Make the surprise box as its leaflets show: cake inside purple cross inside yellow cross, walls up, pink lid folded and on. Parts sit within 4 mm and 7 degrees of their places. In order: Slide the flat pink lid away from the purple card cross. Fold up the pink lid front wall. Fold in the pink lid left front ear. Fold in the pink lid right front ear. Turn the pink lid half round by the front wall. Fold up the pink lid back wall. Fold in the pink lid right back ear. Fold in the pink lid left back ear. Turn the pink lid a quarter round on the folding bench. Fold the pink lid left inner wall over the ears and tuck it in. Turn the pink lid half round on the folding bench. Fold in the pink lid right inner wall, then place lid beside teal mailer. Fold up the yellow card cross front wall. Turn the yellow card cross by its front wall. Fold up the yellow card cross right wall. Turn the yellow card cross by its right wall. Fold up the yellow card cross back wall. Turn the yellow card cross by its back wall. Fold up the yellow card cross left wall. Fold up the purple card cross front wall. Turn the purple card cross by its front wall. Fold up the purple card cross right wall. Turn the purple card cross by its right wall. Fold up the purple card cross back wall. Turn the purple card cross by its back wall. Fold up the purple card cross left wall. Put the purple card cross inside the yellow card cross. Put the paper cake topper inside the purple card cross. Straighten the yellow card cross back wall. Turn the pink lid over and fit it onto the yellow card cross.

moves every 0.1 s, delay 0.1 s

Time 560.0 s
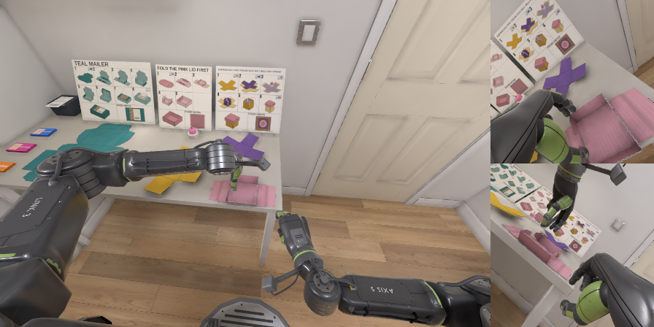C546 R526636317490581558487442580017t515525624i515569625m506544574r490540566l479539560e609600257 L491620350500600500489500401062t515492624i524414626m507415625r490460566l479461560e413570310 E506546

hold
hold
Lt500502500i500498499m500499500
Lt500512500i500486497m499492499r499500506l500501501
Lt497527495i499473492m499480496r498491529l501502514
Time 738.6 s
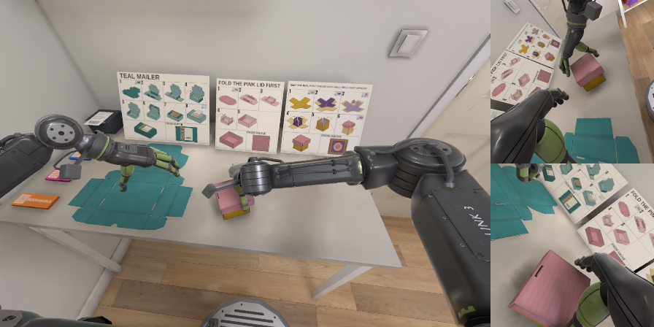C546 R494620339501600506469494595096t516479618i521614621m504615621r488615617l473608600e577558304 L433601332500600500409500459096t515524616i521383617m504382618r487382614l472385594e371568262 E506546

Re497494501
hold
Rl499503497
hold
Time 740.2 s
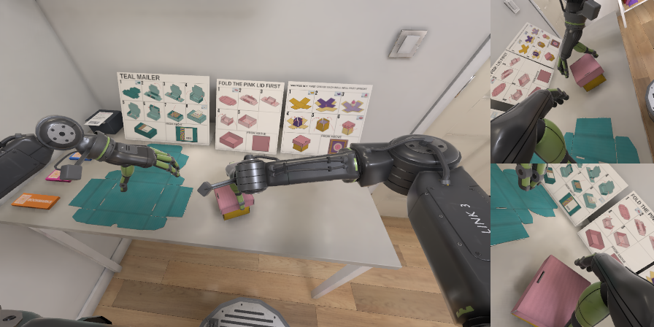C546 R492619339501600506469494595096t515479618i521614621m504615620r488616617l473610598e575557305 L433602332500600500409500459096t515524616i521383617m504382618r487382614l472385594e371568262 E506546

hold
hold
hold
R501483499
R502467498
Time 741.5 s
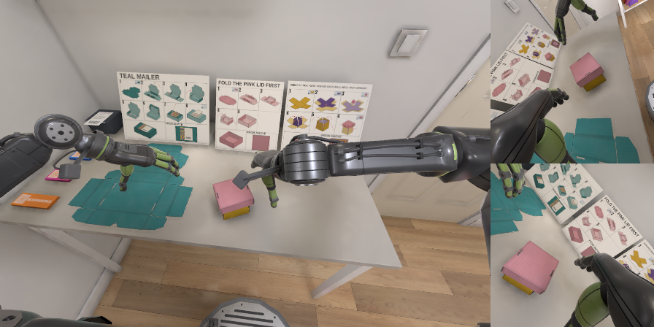C546 R514597327501600507469494595096t515479618i521614621m504615620r488616617l473610598e598544294 L432601332500600500409500459096t515524616i521383617m504382618r487382614l472385594e371568262 E506546

R526494483e522496479
hold
hold
hold
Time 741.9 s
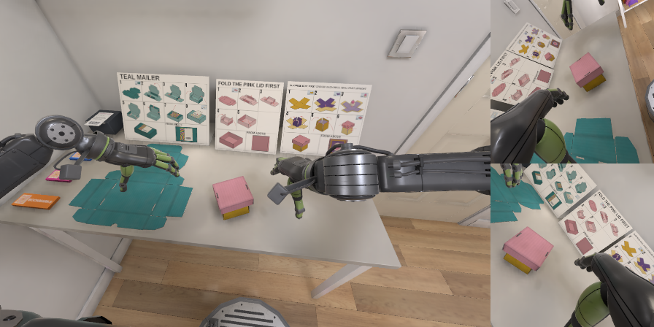C546 R525595320501600507468494595096t515479618i521614621m504615620r488616617l473610598e609542285 L432601332500600500409500459096t515524616i521383617m504382618r487382614l472385594e370568262 E506546

hold
hold
hold
hold
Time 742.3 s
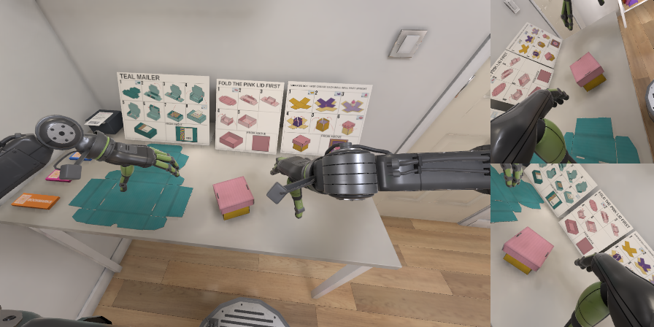C546 R525595320501600506468494595096t515479618i521614621m504615620r488616617l473610598e609542285 L432602332500600500409500459096t515524616i521383617m504382618r487382614l472385594e371568262 E506546

hold
hold
hold
hold
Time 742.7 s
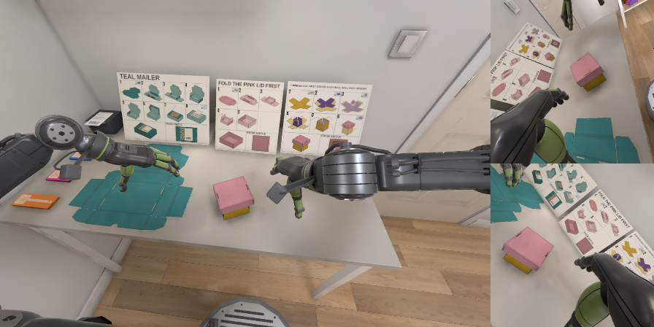C546 R525595320501600506469494595096t515479618i521614621m504615620r488616617l473610598e609542285 L432602332500600500409500459096t515524616i521383617m504382618r487382614l472385594e371568262 E506546

hold
hold
hold
hold
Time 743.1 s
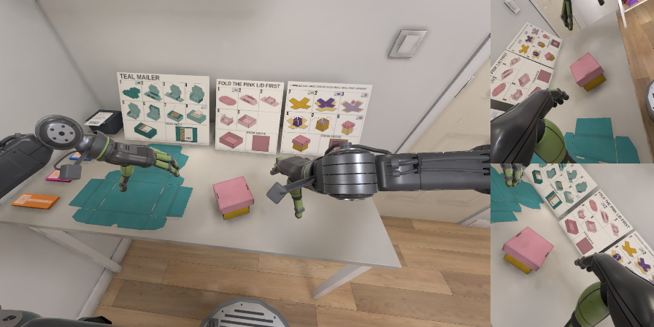C546 R525595320501600506469494595096t515479618i521614621m504615620r488616617l473610598e609542285 L432602332500600500409500459096t515524616i521383617m504382618r487382614l472385594e371568262 E506546

done
